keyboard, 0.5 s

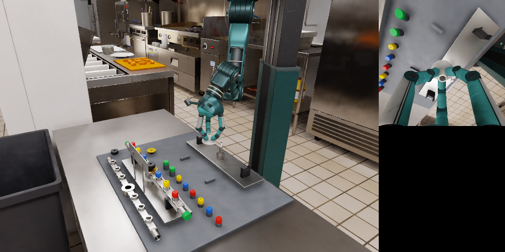R 77 439 890, 0 100 0, 83 0 56, 14, tips 0 -14 152, 14 8 152, -13 7 152. Base. Camera 571, 0 41 91, 100 0 0

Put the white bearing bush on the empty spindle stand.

> d44 r1 w8 q8 x14 thumb 0 -3 2 index 4 2 3 middle -4 2 3
